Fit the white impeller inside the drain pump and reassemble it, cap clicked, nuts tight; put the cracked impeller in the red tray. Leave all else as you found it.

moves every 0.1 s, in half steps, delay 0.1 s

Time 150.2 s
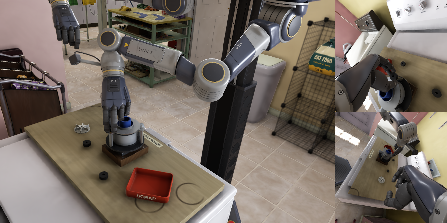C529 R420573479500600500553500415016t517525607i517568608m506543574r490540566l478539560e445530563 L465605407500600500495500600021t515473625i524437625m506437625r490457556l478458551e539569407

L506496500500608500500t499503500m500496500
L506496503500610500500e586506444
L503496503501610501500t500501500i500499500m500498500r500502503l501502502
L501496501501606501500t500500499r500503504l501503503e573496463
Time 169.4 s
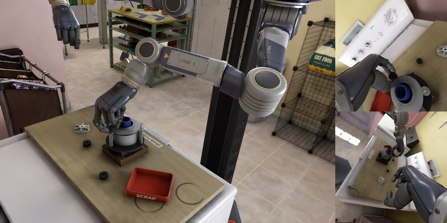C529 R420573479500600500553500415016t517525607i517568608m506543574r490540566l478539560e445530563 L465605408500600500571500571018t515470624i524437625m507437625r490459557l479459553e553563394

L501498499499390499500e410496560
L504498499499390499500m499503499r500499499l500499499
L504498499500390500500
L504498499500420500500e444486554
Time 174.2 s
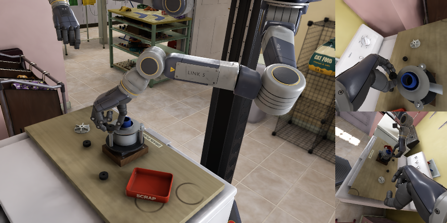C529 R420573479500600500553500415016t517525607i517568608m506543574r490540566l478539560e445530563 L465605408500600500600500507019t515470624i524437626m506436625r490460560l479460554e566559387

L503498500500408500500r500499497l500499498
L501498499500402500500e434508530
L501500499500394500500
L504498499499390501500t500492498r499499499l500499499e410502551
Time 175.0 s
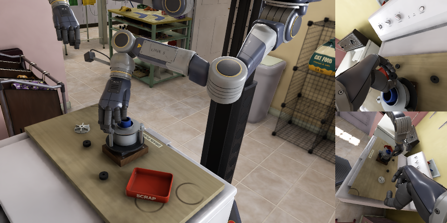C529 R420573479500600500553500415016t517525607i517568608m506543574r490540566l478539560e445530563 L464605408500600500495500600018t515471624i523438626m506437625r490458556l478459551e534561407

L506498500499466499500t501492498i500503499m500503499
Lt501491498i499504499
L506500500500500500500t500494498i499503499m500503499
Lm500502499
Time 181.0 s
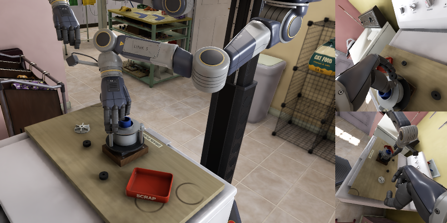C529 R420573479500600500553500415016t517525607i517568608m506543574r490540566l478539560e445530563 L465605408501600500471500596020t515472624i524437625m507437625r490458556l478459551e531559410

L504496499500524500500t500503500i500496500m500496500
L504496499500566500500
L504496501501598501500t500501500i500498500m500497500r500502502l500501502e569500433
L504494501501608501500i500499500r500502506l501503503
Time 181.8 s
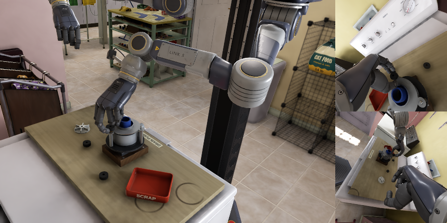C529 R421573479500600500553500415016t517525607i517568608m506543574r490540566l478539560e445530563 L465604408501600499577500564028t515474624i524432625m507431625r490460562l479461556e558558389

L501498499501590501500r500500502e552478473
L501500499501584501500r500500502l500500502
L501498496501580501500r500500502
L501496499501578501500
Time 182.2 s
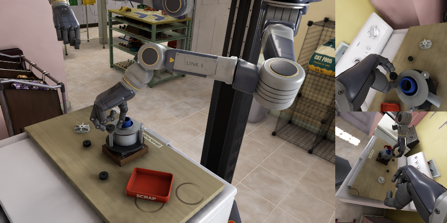C529 R420573479500600500553500415016t517525607i517568608m506543574r490540566l478539560e445530563 L465604408501600499600499502028t515474624i524432625m507431625r490460565l478461559e566555385

L501498499501576501500
L503500500501578501500
L503502500500582500500e452502517
L501502501500590500500
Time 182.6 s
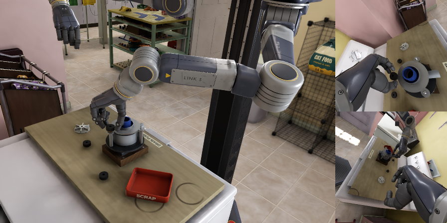C529 R420573479500600500553500415016t517525607i517568608m506543574r490540566l478539560e445530563 L465604407500600500584500446028t515474624i524432625m507431625r490460566l478461559e561557387

L501502501500594500500
L501502501500592500500
L503502500499586501500
L504498501500562503500
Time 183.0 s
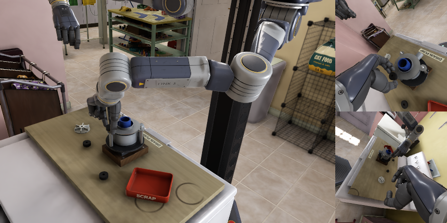C529 R420573479500600500553500415016t517525607i517568608m506543574r490540566l478539560e445530563 L464605408500600500530500405028t515474624i524432625m507431625r490460566l478461559e541553397

L506498500500528500500
hold
hold
hold
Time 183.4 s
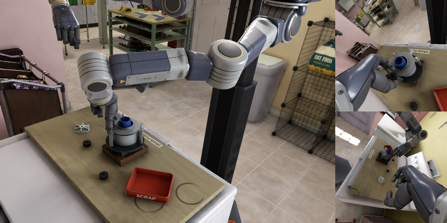C529 R420573479500600500553500415016t517525607i517568608m506543574r490540566l478539560e445530563 L465605408500600500510500400028t515474624i524432625m507431625r490460566l478461559e537551400

hold
L501498501500498500500t500495500i500505500m500505500e499492501
L503498500500490500500e510494493
L504498499499460501500t500495500i499506500m500505500
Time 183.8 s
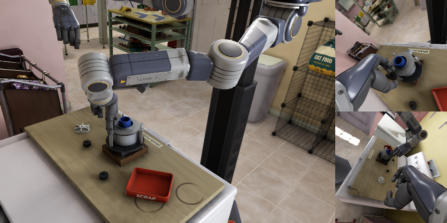C529 R420573479500600500553500415016t517525607i517568608m506543574r490540566l478539560e445530563 L464605408500600500511500401023t515472624i524434626m507434625r490460566l478461559e538550399

L506500500500428500500t500501500i499503500m500502500
L507498501501412501500t500496499i499502499m500502499r500500499
L506498500501406501500t501491497i499503498m500503498r500500497l501499498e589522461
L504498501500406500500t501489497i500504498
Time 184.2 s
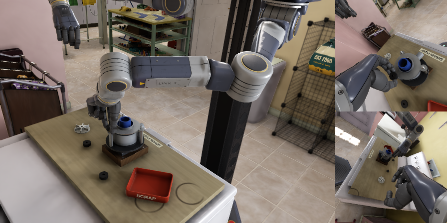C529 R421573479500600500553500415016t517525607i517568608m506543574r490540566l478539560e445530563 L465605407500600500561500421019t515471624i524436625m507437625r490460565l478461559e557556389

L503498503500412500500i500506499m500504499r500500497l501499497
L503498503500420503500t501492498r500500497
L501498501501422501500m499505498r500500497l500500498
L501498501500424500500r500500497l500500498
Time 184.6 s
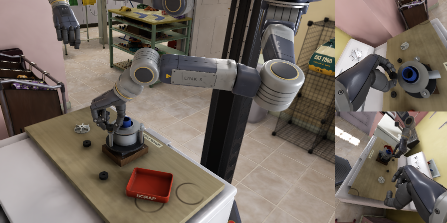C529 R420573479500600500553500415016t517525607i517568608m506543574r490540566l478539560e445530563 L465605407500600499597500475018t515469624i524436626m507437625r490460562l479460556e567555385

L501498501500424500500
L503498500500420500500m500504499r500499497l500499498
L503498500500414500500
L503498500500408500500
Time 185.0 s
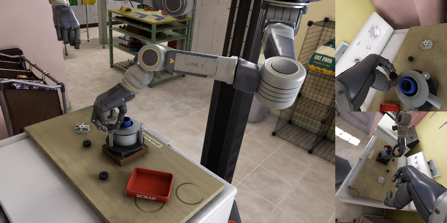C529 R420573479500600500553500415016t517525607i517568608m506543574r490540566l478539560e445530563 L465605408500600500594500533018t515469624i524437626m506437625r490460558l478459553e562555386

L503498500500398500500r500499499l500499498e422506536
L501498499500392500500
L501496499499390499500e404500560
L503496500500390497500r500499499
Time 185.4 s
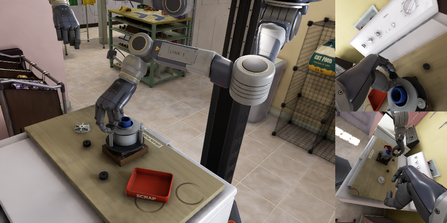C529 R420573479500600500553500415016t517525607i517568608m506543574r490540566l478539560e445530563 L465604408499600500544500590018t515470624i524437626m506437625r490459557l478458551e544557396

L503496500500388497500e414498575
L504500501500402497500
L504498501499446499500
L506500500500484500500
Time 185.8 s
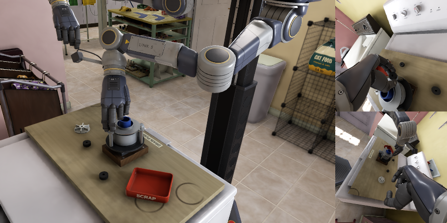C529 R420573479500600500553500415016t517525607i517568608m506543574r490540566l478539560e445530563 L464604408500600500472500596018t515470624i524437626m506437625r490458556l478458551e530556409

Lt501493499i499503499m500502499r499499499
Lt501494499r500499500
Lr500500501l501500501
hold
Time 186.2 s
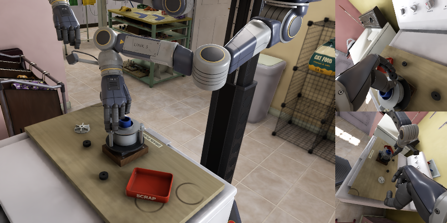C529 R421573479500600500553500415016t517525607i517568608m506543574r490540566l478539560e445530563 L465604408500600500470500595018t515470624i524437625m506437625r490457556l478458551e530557409

L503496500
L503492500
L504490499
L506488500
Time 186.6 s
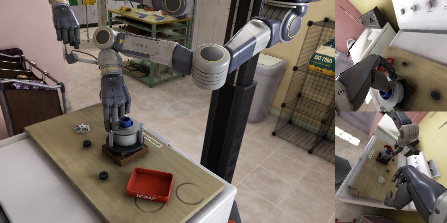C529 R420573479500600500553500415016t517525607i517568608m506543574r490540566l478539560e445530563 L464603408500600500470500595018t515470624i524437625m506437625r490458557l479458552e530556409

L504490501
hold
hold
L503498500
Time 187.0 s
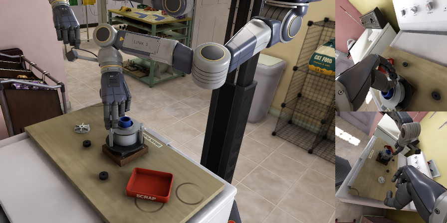C529 R420573479500600500553500415016t517525607i517568608m506543574r490540566l478539560e445530563 L465602408500600500470500595018t515470624i524437626m506437625r490458557l479458552e530556409

hold
hold
L500490500500514500500
L493484499500528500500
L487492496500534500500e506486486
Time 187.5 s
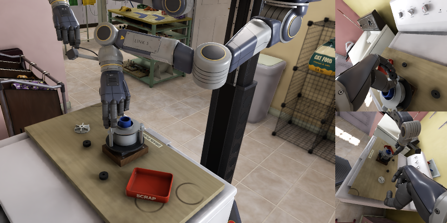C529 R420573479500600500553500415016t517525607i517568608m506543574r490540566l478539560e445530563 L463600408500600500480500598018t515470624i524437626m506437625r490458557l479458552e531555407

L482504496500536500500
L480512497500536500500
L483516497500536500500
L484518496501536501500
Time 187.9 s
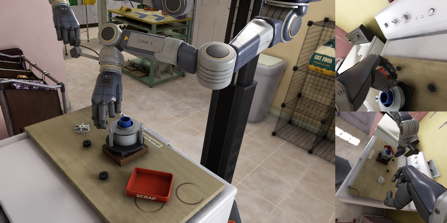C529 R420573479500600500553500415016t517525607i517568608m506543574r490540566l478539560e445530563 L459602407501600500508500600018t515470624i524437626m506437625r490458557l479458552e534554404

L486520497501536501500t500493498m500501500l500501500
L486520497499536501500
L486520497499536501500e516504487
L486520497501536501500e517502486
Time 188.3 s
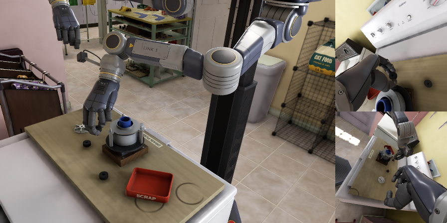C529 R420573479500600500553500415016t517525607i517568608m506543574r490540566l478539560e445530563 L455607406501600499535500594018t515470624i524436626m506436626r490458557l478459552e537556401

L487520499501536501500e517504486
L489522497500536500500
L489520497500536500500
L489520497500534503500
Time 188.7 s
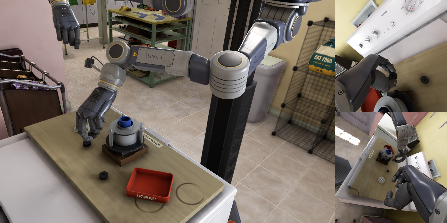C529 R420573479500600500553500415016t517525607i517568608m506543574r490540566l478539560e445530563 L451612405501600499560500580018t514470624i524436626m506436626r490458557l478459552e541557399

L489522497500534503500i499505499m500503499
L489524497500536500500
L490522499500536500500l500499500
L492522497501536501500e511504494
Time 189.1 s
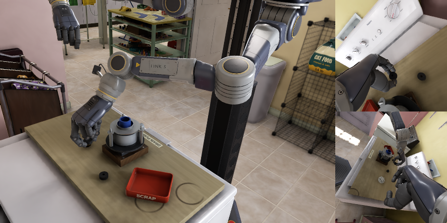C529 R420573479500600500553500415016t517525607i517568608m506543574r490540566l478539560e445530563 L448618405501600499579500561018t514470624i524437626m506437625r490458557l478459552e545560397

L492524497501536501500e511502494
L492524500501536501500
L493524499500536500500t501492498i499505498r500499499
L494524497500536500500l500500499
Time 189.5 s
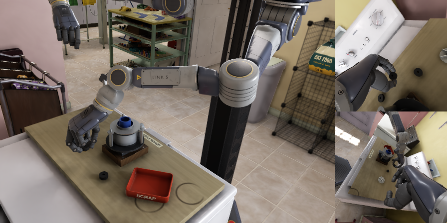C529 R420573479500600500553500415016t517525607i517568608m506543574r490540566l478539560e445530563 L445623405501600500593500537018t514470624i524437626m506437625r490457557l478458552e546561396

L496524499500536500500
L496524499500536503500m500504499
L497524500500534503500t501491498
L501524499500522500500
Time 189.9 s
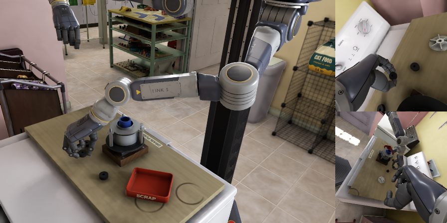C529 R420573479500600500553500415016t517525607i517568608m506543574r490540566l478539560e445530563 L444629404500600500599500510018t514470624i524437625m506437626r490457556l478458551e547564398

L503520500e493504507
L504510501t501494499i499504499m500502499l501500500
L504502501499500501500l501500501
Lt501493498r500501501
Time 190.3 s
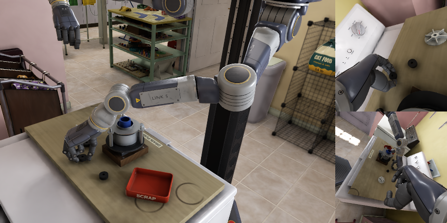C529 R420573479500600500553500415016t517525607i517568608m506543574r490540566l478539560e445530563 L444632404500600500600500507018t514470624i523437625m506437625r490457556l478458551e546565398

Lt501492498
Lt501494498i500503499r499500500
Lt500498500i500501500m500501500r500499499
Lt500501500i500499500m500499500
Lt500502500i500498500m500498500
Lt500503500i500497500m500496500
Lt500504500i500496500m500495500
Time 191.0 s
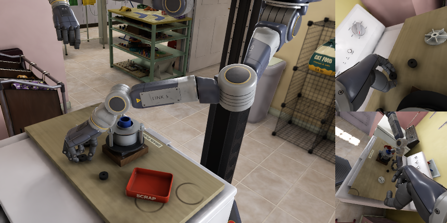C529 R420573479500600500553500415016t517525607i517568608m506543574r490540566l478539560e445530563 L444632404500600499600500507022t514472624i524435625m506435625r490457556l478458552e547565398

Lt500512500i500489500m500488500r500502504l500501501
Lt501519500i500485500m500485500r500501504l501503503
Lt501519499r500502506l500501503
Lt501508500m500494500r499500504l500501506
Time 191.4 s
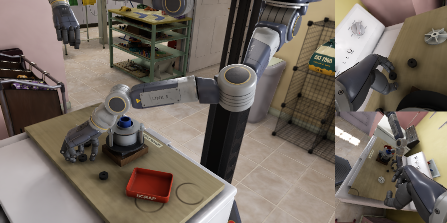C529 R420573479500600500553500415016t517525607i517568608m506543574r490540566l478539560e445530563 L444632404500600499600500507051t515487624i524421625m506421625r490458560l479460554e547565398

Lt500499500i500498500
Lr500500502
hold
Ll501500501
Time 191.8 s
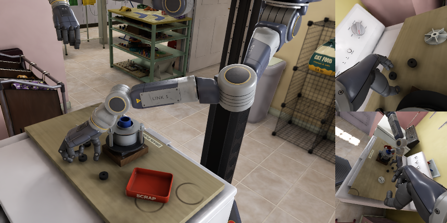C529 R420573479500600500553500415016t517525607i517568608m506543574r490540566l478539560e445530563 L444632404500600499600500507056t515489624i524418625m506418625r490459564l478461559e547565398

L503494500r500501501
L503482500
L504466501500502500500r500501501
L507448501500508500500
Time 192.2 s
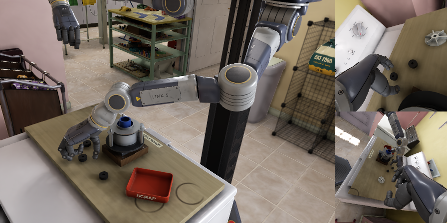C529 R420573479500600500553500415016t517525607i517568608m506543574r490540566l478539560e445530563 L444629404500600499600500506056t515489624i524418625m506418625r490460566l479461560e547563397

L508432503500512500500
L517418506500516500500e511464477
L527412510500520500500e518460473
L541414515500522500500
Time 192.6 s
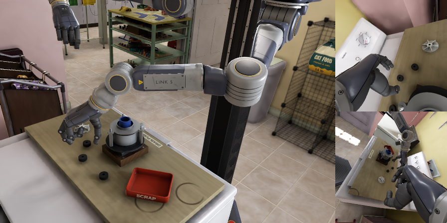C529 R420573479500600500553500415016t517525607i517568608m506543574r490540566l478539560e445530563 L447612405500600499600500494056t515489624i524418625m506418625r490460566l479461560e551556392

L557424522501522499500
L571440528501522499500
L581456532501522499500e559492474
L582476531501520499500e561498479
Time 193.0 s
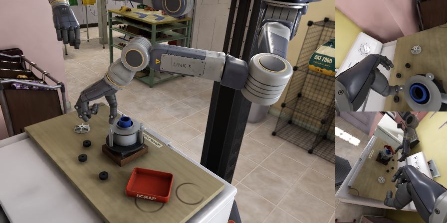C529 R420573479500600500553500415016t517525607i517568608m506543574r490540566l478539560e445530563 L461598411500600499597500478056t515489624i524418625m506418625r490460566l479461560e562553386

L578496529500518500500e557508486
L558508524501512499500
L537512514501508499500
L518508507
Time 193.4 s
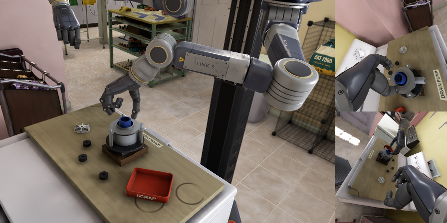C529 R421573479500600500553500415016t517525607i517568608m506543574r490540566l478539560e445530563 L473599416500600499595500468056t515489624i524418625m506418625r490460566l479461560e572555384

hold
hold
hold
L501510501t500496500i500504500m500504500
L501522501t500488500i500512500m500512500
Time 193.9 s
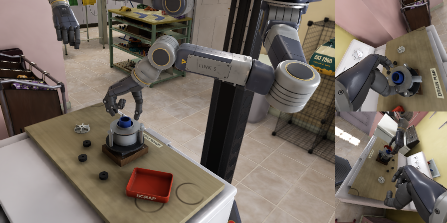C529 R420573479500600500553500415016t517525607i517568608m506543574r490540566l478539560e445530563 L474599416500600500595500467056t515489624i524418625m506418625r490460566l479461560e572556384

L501524501t500488500i500512500m500512500
L503520500t500489500i500512500m500512500
L503512500t500491500i500505500m500505500
Lt500501500i500505500m500505500
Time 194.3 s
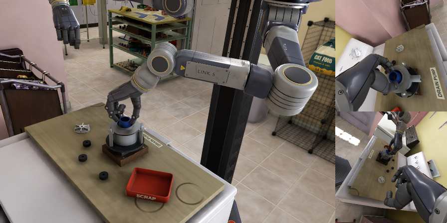C529 R420573479500600500553500415016t517525607i517568608m506543574r490540566l478539560e445530563 L474604417500600500595500467029t515476624i524432626m506432626r490460566l479461560e572558385

Lt500497499i499503499m500502499l500500499
Lt501491497i499505498m500505497r500500497l500500497
Lt502484496i499506498m500505497
Lr500500497l501500497
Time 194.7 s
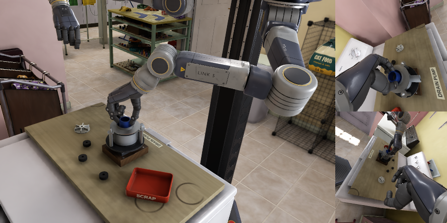C529 R420573479500600500553500415016t517525607i517568608m506543574r490540566l478539560e445530563 L474604417500600500595500467027t515476624i524433625m506434624r490460563l479461557e572558385

Li499508498m500506498r500500497l501499498
Lt501486497r500500497l501499498
L503496500r500500497l500500498
L503484500
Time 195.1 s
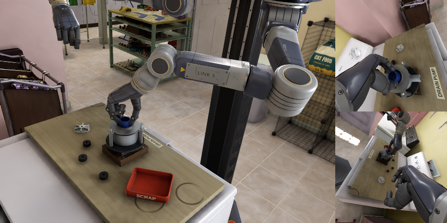C529 R420573479500600500553500415016t517525607i517568608m506543574r490540566l478539560e445530563 L474604417500600500595500467027t515475624i524433625m507434625r490460560l479460554e572558385

L503466503r500499497l500500498
L503452506500502500500e493472493
L500446514500504500500e487468493
L492450542501504501500r499499499l500499499e470472499
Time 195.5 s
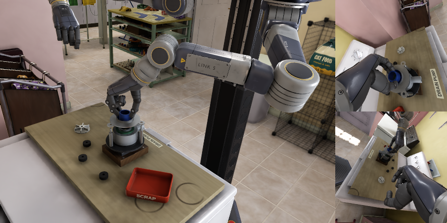C529 R420573479500600500553500415016t517525607i517568608m506543574r490540566l478539560e445530563 L473595418500600500594500466027t515475624i524433625m507434625r490459557l479460552e571553383

L483462571500506500500
L479490586500508500500
L478518591500508500500r500499499l500499499
L481542585500506500500e452518523
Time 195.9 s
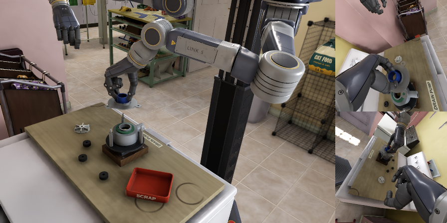C529 R420573479500600500553500415016t517525607i517568608m506543574r490540566l478539560e445530563 L468593435500600500592500461027t515475624i524433625m507434625r490458557l478459552e560552386

L483556574501506501500e458522526
L488570561501506501500e469534526
L493580550499506501500e476542527
L496586535499508501500e483542526
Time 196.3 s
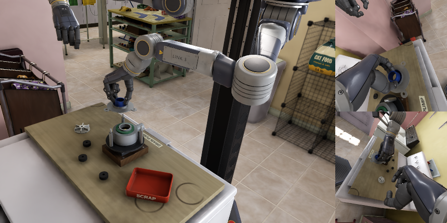C529 R420573479500600500553500415016t517525607i517568608m506543574r490540566l478539560e445530563 L465609449500600499590500457027t515475624i524433625m507434625r490458556l478458551e552558392

L496584524501508501500e492540523
L499570513e499536518
L503554506500504500500e500526514
L504536501e500516508
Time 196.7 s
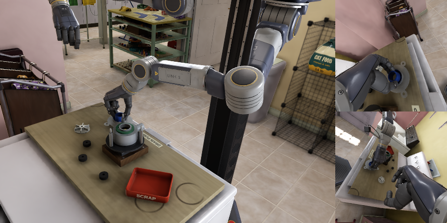C529 R420573479500600500553500415016t517525607i517568608m506543574r490540566l478539560e445530563 L464625453500600500588500453027t515475624i524433625m507434625r490458556l478458551e551566396

L504522501
L503508500
hold
hold
Lt501489498i499506499m499505499r500499500
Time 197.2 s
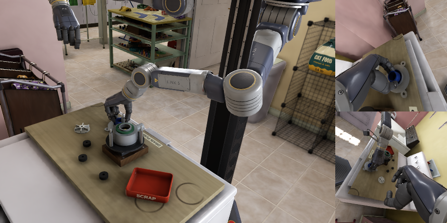C529 R420573479500600500553500415016t517525607i517568608m506543574r490540566l478539560e445530563 L464628453500600500588500453027t515475624i524433625m506434625r490458556l478458551e551567397

Lt500496500i500502500m500502500
Lt500501500i500499500m500499500r500501500
Lt500502500i500498500m500498500r500501500
Lt500503500i500497500m500497500
Lt500504500i500496500m500496500
Lt500511500i500488500m500487500r500500503l500502504
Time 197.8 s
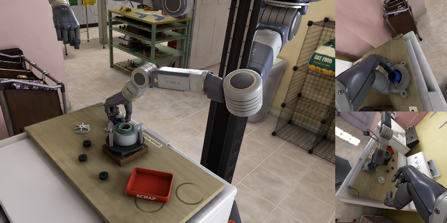C529 R420573479500600500553500415016t517525607i517568608m506543574r490540566l478539560e445530563 L464628453500600500588500453034t515479624i524429625m506430625r490458556l478458551e551567397

Lt500518500i500481500m500480500r500501503l500501503
Lt500524500i500476500m500475500r500501507l501502505
Li500482500m500482500l500500503
Lr500500504l500500503
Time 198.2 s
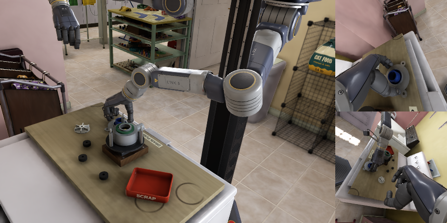C529 R420573479500600500553500415016t517525607i517568608m506543574r490540566l478539560e445530563 L464628453500600500588500453085t515504625i524403626m506403625r490460563l478460556e551567397

Lr500500502l500500502
L503496500r500500502
L503484500l501500501
L503466500l501500501
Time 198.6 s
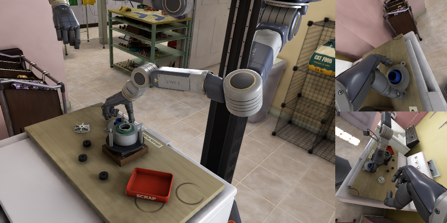C529 R420573479500600500553500415016t517525607i517568608m506543574r490540566l478539560e445530563 L464627453500600500588500453091t515506624i524401626m506401625r490460565l478460558e551567397

L506448494499504501500
L508436486500508500500l500501501
L511426469500512500500e510460476
L514422452500514500500e520458472
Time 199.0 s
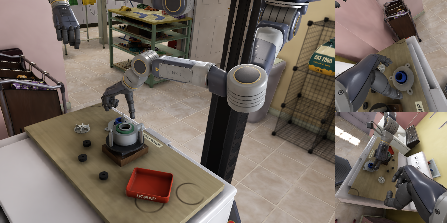C529 R420573479500600500553500415016t517525607i517568608m506543574r490540566l478539560e445530563 L465614450500600499585500448091t515506624i524401626m506401625r490460566l479461559e552560393

L520430435501514501500e531468472
L524442425500516500500
L527456416500516500500
L528470412501514499500
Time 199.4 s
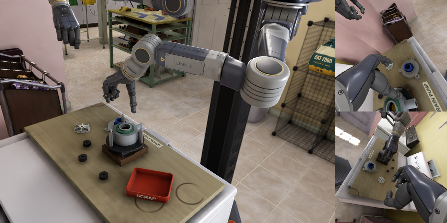C529 R420573479500600500553500415016t517525607i517568608m506543574r490540566l478539560e445530563 L469601433499600500579500438091t515506624i524401626m506401625r490460566l478461560e561555387

L527496416501512499500
L521518428500512500500e524508496
L514528455500510500500
L508530480499506499500
